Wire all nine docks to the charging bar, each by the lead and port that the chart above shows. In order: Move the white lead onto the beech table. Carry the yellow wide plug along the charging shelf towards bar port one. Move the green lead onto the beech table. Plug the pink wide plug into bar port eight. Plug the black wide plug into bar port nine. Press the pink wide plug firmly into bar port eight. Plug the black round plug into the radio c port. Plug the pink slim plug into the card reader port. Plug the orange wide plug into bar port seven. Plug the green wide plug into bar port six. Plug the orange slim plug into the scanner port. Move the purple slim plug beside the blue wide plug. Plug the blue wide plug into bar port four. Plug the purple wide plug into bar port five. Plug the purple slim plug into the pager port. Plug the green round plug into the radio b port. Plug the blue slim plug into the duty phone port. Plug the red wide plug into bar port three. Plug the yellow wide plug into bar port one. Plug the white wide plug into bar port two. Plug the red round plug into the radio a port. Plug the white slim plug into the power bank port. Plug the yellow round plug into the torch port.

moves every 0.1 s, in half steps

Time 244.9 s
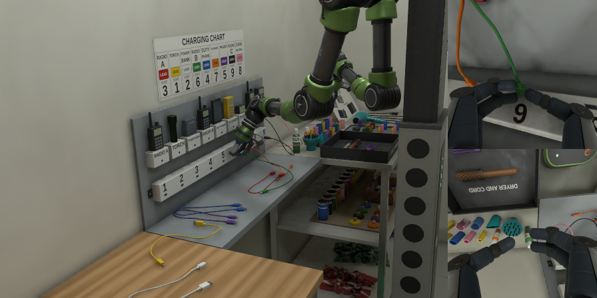C515 R613601774480597511451499413021t500481629i512519631m488519631e639572674 L506631708477588542435518426010t500512627i512484630m488487631e566565621

L496498501
L500498498
L502498498
hold
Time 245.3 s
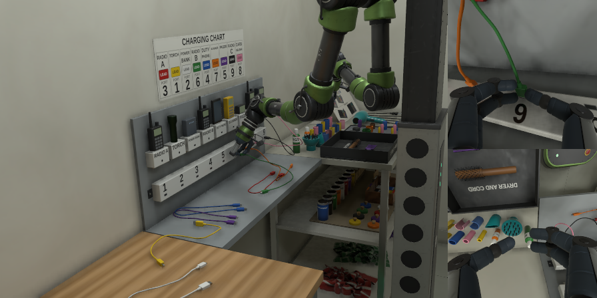C515 R612601774480597510451499413021t500481629i512519631m488519631e639572674 L506631708476587542435518426009t500512627i512484630m488487631e567566620

hold
hold
hold
L500498500495500503500
L500500500489498508500
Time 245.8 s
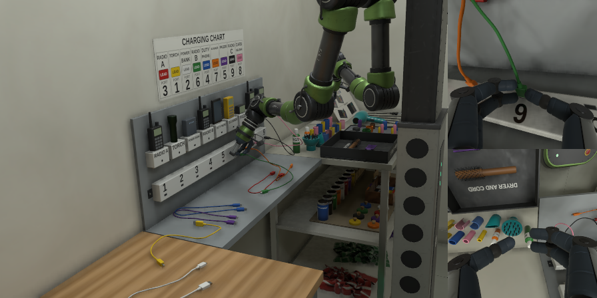C515 R612601774480597510451499413021t500481629i512519631m488519631e639572674 L507631708476588542435518426009t500512627i512484630m488487632e567566620

L498500500484498512500
L496498503482498512500
L495498503489500506500
L493498504498500500500
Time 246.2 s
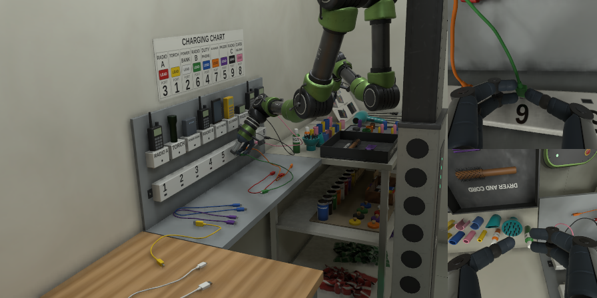C515 R612601774480597510451499413021t500481629i512519631m488519631e639572674 L507631708471589534435508424009t500512627i512484630m488487631e567564624

L491498504507500496500
L489498504509500496500
hold
L487498507
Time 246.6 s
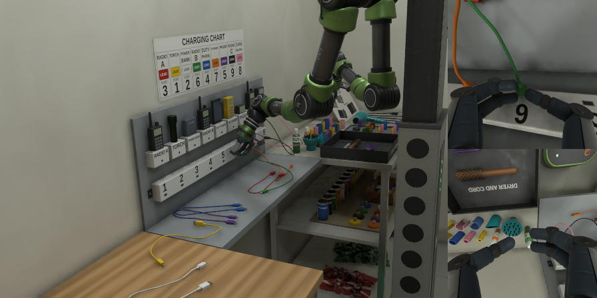C515 R612601774480597510451499413021t500481629i512519631m488519631e639572674 L507631708473589537435512425009t500512627i512484630m488487631e567564622

hold
hold
hold
L495498503502500500500
L500498500506502499500
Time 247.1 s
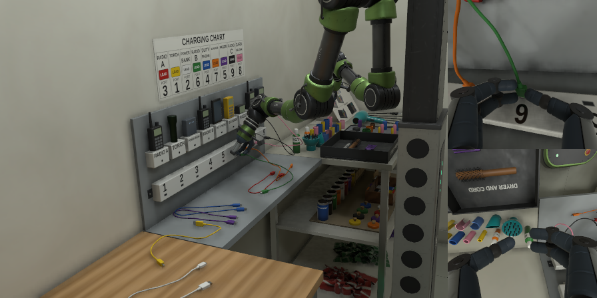C515 R613601774480597511451499413021t500481629i512519631m488519631e639572674 L507631708473589538435512425009t500512627i512484630m488487632e567565622

L502498498507502496500
L503498495509502496500
hold
L501500496504500497500
